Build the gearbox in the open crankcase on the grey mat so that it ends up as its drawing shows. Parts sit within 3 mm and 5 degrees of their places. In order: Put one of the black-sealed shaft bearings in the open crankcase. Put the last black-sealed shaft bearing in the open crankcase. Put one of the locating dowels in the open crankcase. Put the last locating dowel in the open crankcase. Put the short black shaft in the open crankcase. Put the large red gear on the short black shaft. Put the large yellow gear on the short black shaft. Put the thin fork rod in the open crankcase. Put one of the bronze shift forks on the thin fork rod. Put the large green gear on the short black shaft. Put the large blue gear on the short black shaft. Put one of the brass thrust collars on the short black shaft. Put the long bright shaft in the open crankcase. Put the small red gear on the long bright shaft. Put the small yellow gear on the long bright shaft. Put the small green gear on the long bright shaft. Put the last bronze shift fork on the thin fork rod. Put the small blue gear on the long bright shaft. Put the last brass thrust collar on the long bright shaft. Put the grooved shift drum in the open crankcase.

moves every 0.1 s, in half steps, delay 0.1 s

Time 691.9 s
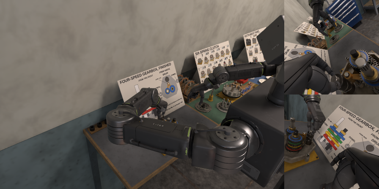C535 R576665475492597477406500534032t512509605i513570605m505537562r492534556l482533550e675608472 L530672453501600503436503424008t514476605i513448606m506462553r491464547l482465543e488612367

L478460478500500502500t500502500i500498500
L456444460t500505500i500494500m500500501r500501501l500500501
L435442442i500493499m500501505e474470433
L419462426t499503500i499495499r500502505l500502504e474478417
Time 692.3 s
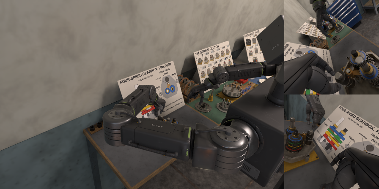C535 R577665475492597477406500534032t512509605i513570605m505537562r492534556l482533550e675608472 L527666450500600503436502423011t514478605i513445606m506462553r491464547l482465543e486609363

L407484419498500502500m500500505r500501504l501503504
L403506417i499500500m500500505l501502505
L404514415r500499503
L405516417m499500502r500499503
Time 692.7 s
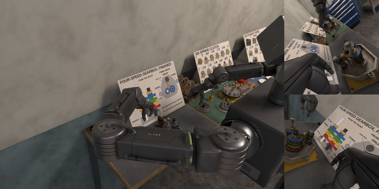C535 R576665475492597477406500534032t512509605i513570605m505537562r492534556l482533550e675608471 L509662435500600503436502423016t513481605i512440605m506463560r491466552l482468548e482606348

L409514419498502502500m499500502r500500502l500500501
L426512433r500500502l500500501e499498446
Re496502502 L444510451498500502500
L469506471r500500501
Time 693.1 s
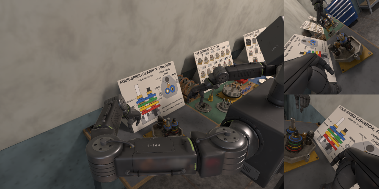C535 R576665475492597477406500534032t512509605i513570605m505537562r492534556l482533550e675608471 L494665422499600502435501424016t513481605i512441605m505463562r491466555l482468550e481608334

Lr500501501
hold
hold
hold
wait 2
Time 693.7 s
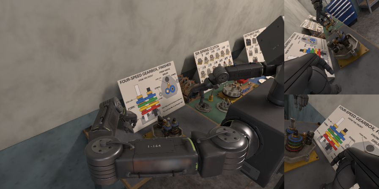C535 R576665475492597477406500534032t512509605i513570605m505537562r492534556l482533550e675608472 L492665420499600501436500424016t513481605i512441605m505463562r492466556l482467550e482607331

L502498500
hold
hold
hold
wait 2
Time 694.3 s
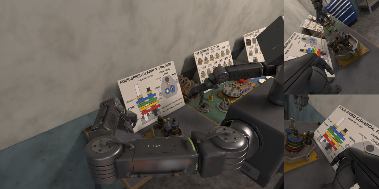C535 R576665475492597477406500534032t512509605i513570605m505537562r492534556l482533550e675608472 L492665420499600501436500424016t513481605i512441605m505463562r492466556l482467550e482607331

hold
hold
hold
hold
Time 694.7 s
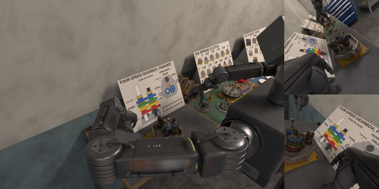C535 R576665475492597477406500534032t512509605i513570605m505537562r492534556l482533550e675608472 L492665420499600501436500424016t513481605i512441605m505463562r492466556l482467550e481607331

done
